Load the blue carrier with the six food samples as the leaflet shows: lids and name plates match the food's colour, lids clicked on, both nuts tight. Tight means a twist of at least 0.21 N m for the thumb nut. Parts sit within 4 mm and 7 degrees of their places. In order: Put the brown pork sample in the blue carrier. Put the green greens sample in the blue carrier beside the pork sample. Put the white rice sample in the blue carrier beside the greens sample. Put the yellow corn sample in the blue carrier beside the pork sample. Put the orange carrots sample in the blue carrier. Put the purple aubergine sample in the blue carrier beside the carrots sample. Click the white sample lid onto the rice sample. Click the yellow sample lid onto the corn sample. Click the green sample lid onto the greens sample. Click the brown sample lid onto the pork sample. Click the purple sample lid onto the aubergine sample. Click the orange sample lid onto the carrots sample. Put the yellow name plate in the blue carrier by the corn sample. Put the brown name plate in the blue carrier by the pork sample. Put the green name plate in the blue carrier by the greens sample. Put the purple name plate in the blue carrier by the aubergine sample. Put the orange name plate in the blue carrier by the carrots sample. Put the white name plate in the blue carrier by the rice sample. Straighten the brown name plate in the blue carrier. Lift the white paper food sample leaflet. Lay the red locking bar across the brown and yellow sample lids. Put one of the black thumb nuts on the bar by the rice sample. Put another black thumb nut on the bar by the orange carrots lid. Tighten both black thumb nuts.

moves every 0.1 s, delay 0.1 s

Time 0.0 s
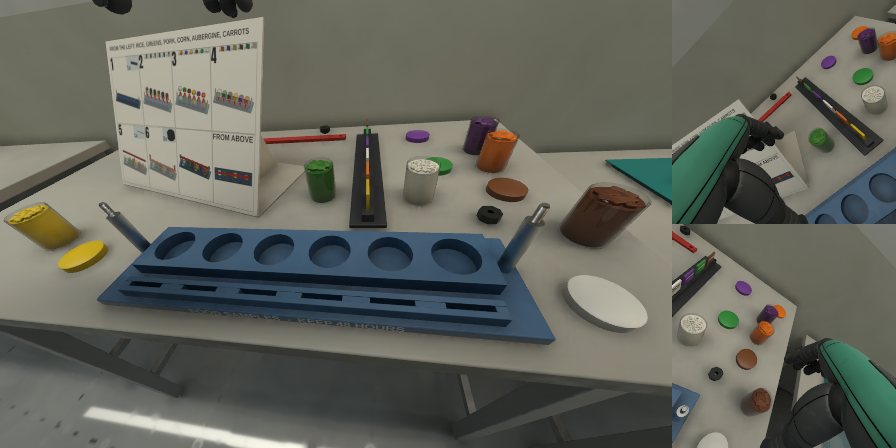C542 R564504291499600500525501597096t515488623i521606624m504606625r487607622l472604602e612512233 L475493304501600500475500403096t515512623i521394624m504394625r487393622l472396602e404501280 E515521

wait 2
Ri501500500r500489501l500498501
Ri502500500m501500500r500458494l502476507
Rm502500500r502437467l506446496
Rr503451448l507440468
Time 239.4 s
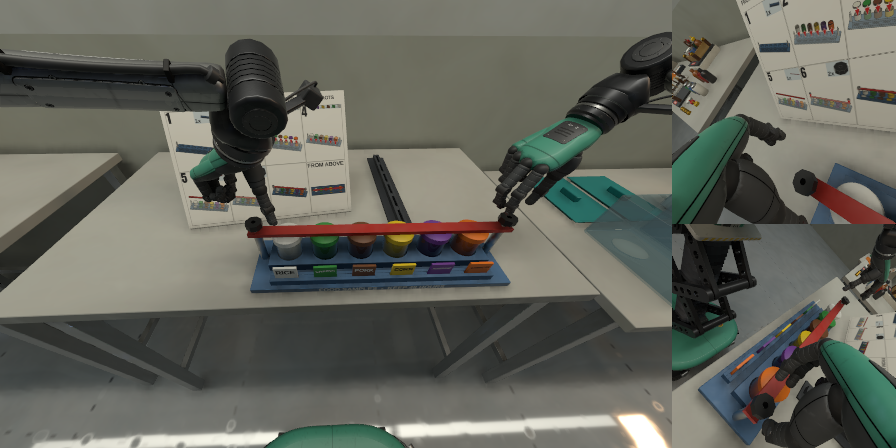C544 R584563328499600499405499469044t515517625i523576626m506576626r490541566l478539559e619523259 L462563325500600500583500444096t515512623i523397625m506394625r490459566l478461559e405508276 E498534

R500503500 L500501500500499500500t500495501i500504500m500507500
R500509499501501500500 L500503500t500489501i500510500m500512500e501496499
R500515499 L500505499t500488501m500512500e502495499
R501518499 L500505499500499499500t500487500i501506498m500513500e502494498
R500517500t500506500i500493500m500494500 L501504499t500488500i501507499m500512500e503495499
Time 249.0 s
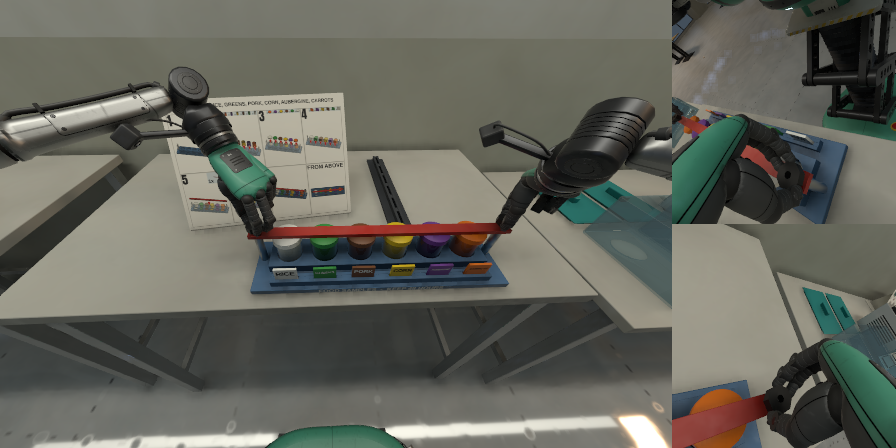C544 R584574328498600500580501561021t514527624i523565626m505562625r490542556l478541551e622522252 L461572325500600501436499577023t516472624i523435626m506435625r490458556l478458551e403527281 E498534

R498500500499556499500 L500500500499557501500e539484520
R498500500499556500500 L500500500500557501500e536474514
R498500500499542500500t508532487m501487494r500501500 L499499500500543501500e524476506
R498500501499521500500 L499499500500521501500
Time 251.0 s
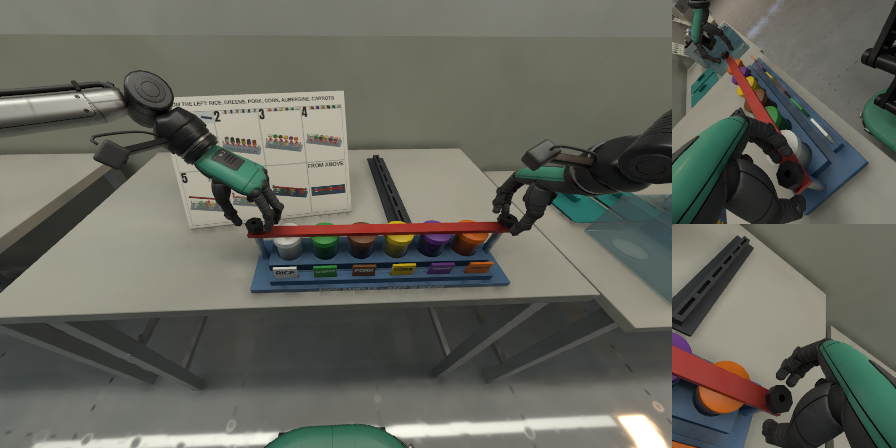C544 R584574328500600499493501600045t515517624i523577626m506577625r490541564l478540557e628537230 L461573325500600500400500493045t515483624i523423625m506423626r490459564l479461558e385517260 E498534

R501500501500450501500 L501500499501451499500
R501499501500455501500l501499501 L501499500501456499500
R500500500499458501500 L501500499500458500500
R500500500499457501500 L501500499500458500500e500497498
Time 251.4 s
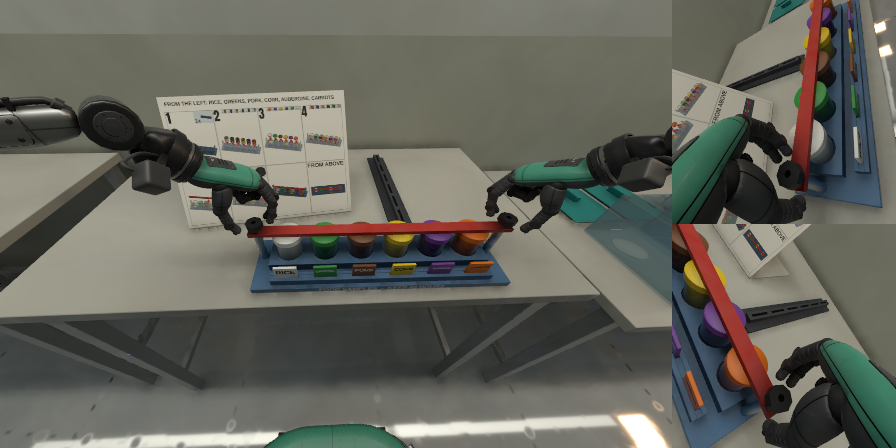C544 R584573328500600500431500573045t515517624i523577626m506577625r490541565l479539559e628534234 L461572325501600500427501432045t515483624i523423625m506423626r490459566l478461559e382511251 E498534

R500500500500456501500 L501499500501458500500e501508507
R499500500500453501500 L499500501501454501500e506506516
R499500500499449500500e484477543 L500499501500449501500
R500500501499445500500 L501500500500445500500
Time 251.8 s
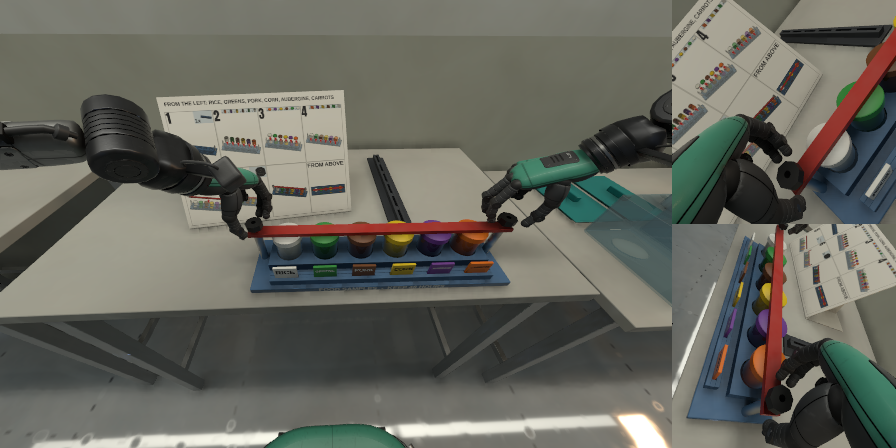C544 R584573328500600500403500525045t515517624i523577626m506577625r490541566l479539559e625528244 L461572325501600500472501404045t515483624i523423625m506423626r490459566l478461559e383513254 E498534

R500500501500444500500i501499500e475483548 L501500500501445501500m500501499
R499500500500451500500t500506500i501493500m500494500 L500500500501452501500t500494500i500505500m500507499
R499499500499463500500t500512500i500488500m500488500 L500499500500464501500t500488500i500511500m500512500
R500500499499478499500t500511500i500487500m500488500 L500500499499478501500t500489500i500511500m500511500
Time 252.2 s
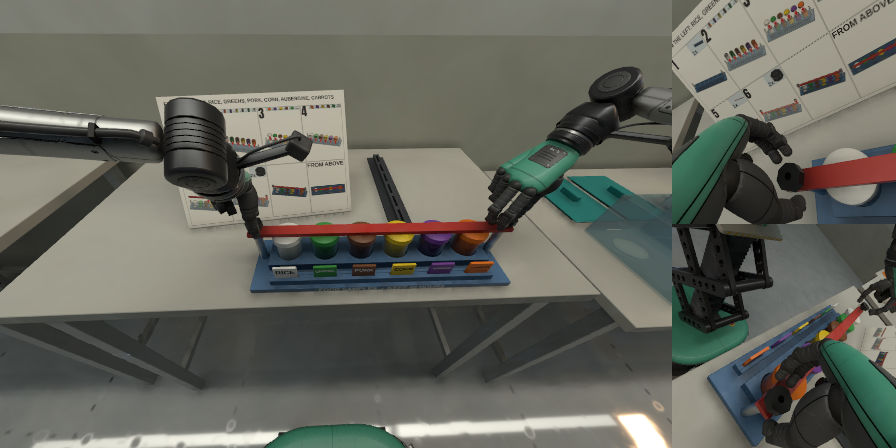C544 R584573328499600501412500452042t515518624i524575626m506575625r490541566l479539559e616521261 L461572325501600502545501411042t515482624i523424625m506426625r490459566l478461559e396505267 E498534

R500500499t500511500i500493500m500489500 Lt500490500i500511500m500511500
R500500499500500499500t500498500i500498499m500498500 L500500499499499501500t500503500i500504500m500501500
R500500500t501513496i499493497m500495497r500500499l500500499 L500500499499502501500t501493498m500504498
R500500500500510500500t502525491i498487495m500490494r500500497l500500497e503497494 L500500499499510500500t502480493i499507497m499509495r500500497l501500498
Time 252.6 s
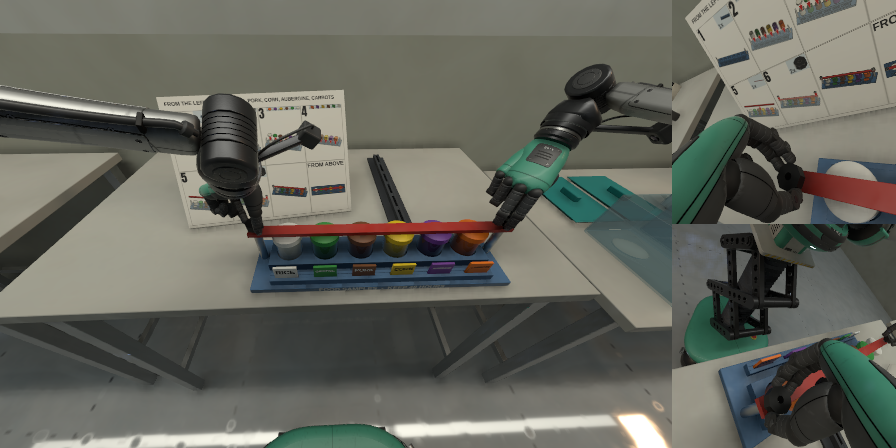C544 R584573328500600500423500437026t515524625i524565626m506565626r490541566l479539559e614521266 L462572325500600501561500421027t515476625i524435626m506435626r490459566l478461559e401504271 E498534

R500500500500522500500t503533487i497484494m499486493 L500500499500523500500t503468488i498513495m499514493e483503485
R500499499500537500500t503531488i497484495r500500497l501500497 L500500500500537500500t503469488i498515494m500515493r500500497l501500497
R500499499500549500500i497483495m499485494r500500497 L500499500500549500500t503469488m500515494r500500497
R500499500501554500500l501501498 L500499500500554499500t502473491i498513496m500513495r500500497l500500498e464524466
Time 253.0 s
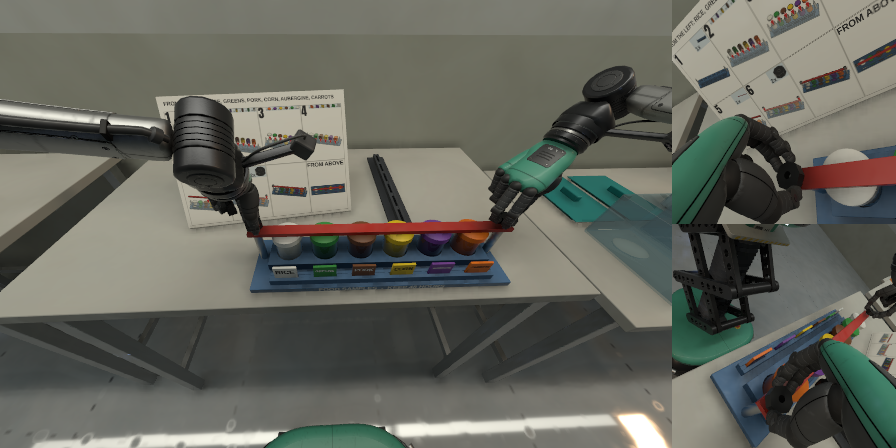C544 R584573328500600499405500470022t515527624i524564625m505565625r490540562l479539556e620523255 L461572325500600500526500404022t515473624i524435625m506436625r490459563l479461557e390509262 E498534

R501499500501554500500r500500497l500501498 L500499500500554499500t502471489i497514495m499514494r500500497l500500498
R501499500501552500500 L500499500500551499500t503469488i497515495m500515494r500500497l500500498
R501500500501549500500t504531488r500501497l500500498 L500500500500549499500l500499498e488515486
R501500499501547500500 L500499500500547499500i497516495r500499497l500499498
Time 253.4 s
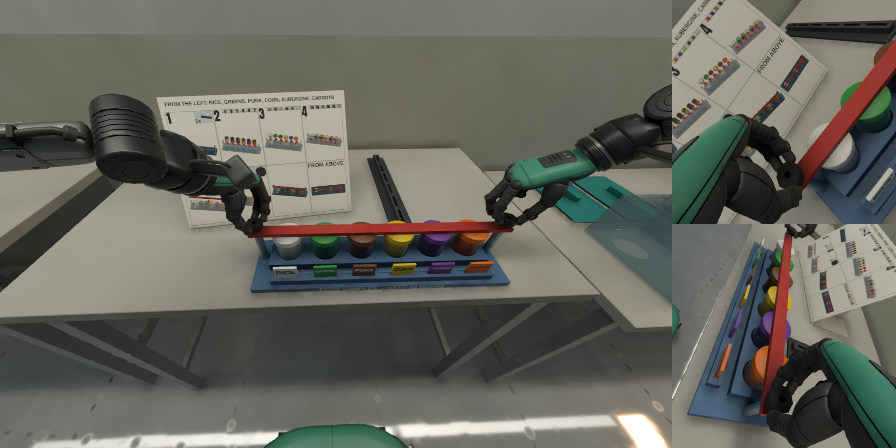C544 R584573328500600499407500536022t515527624i524564626m505565625r490540559l479540554e626529242 L462572325500600500461500408022t516472624i524435625m506436625r490460560l479460554e382516254 E498534

R501500499501546500500 L500499500500546499500
R501500500500546500500i497483494m500484493r499501499l500501499e502510486 L500499500499546499500e502522513
R501500499500548500500 L500500499499547499500t502470488r499499499l500499499
R501500499500551499500 L500500499499551499500
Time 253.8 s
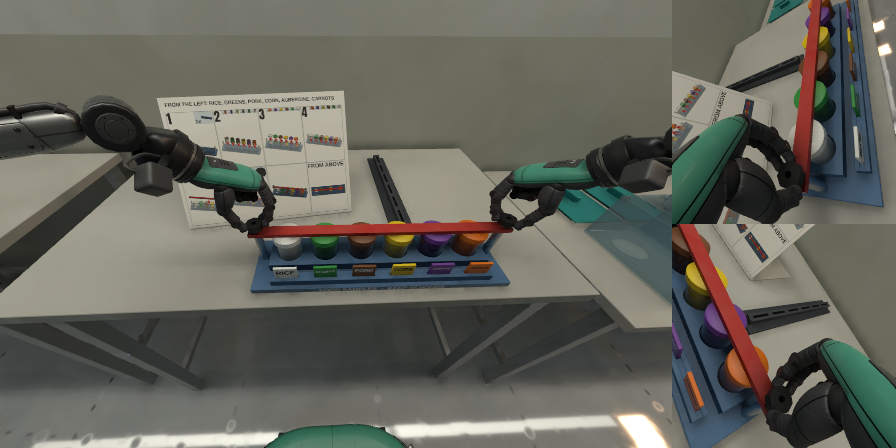C544 R584573328499600500456500590022t515527624i525564626m506565625r490542557l479541552e628537229 L461572325500600501409500459022t516472624i524434625m507435625r490459557l479459552e382524257 E498534

R501500499500554500500t504530488r500501499l500501499 L500499499499554500500
R500500499500556500500 L500500499499557500500
R500500499500557500500 L500500499499558500500e535502540
R500500499500558500500 L499499499499558500500
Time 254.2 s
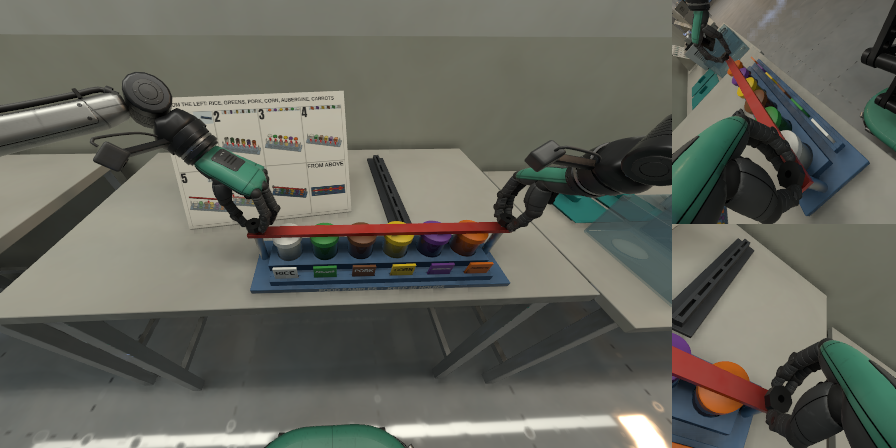C544 R584574328499600500531500595022t516527624i525564626m506565625r490543556l478542551e627532237 L461573325501600501406500534022t516472624i524434625m507435625r490458556l478459552e392527272 E498534

R500500499499558500500e483469551 L499499499499558501500e542496535
R499500500499557500500 L499500499499558501500t502472489i497518494m499516492r500499499e543494531
R499500500499557499500e473469549 L499500500499558501500
R499500499499557500500 L499500500499558501500e538488519
